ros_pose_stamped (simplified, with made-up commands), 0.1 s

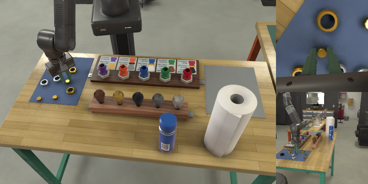R 464 -235 792, 0 0 -100, 55 -83 0, 18. Camera 1212 88 1566, -64 -1 -77, 6 100 -6
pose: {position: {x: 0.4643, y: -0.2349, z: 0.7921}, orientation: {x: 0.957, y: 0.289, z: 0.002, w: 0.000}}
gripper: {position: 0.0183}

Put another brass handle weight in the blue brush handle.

pose: {position: {x: 0.4650, y: -0.2259, z: 0.8143}, orientation: {x: 0.964, y: 0.268, z: 0.002, w: -0.001}}
gripper: {position: 0.0126}
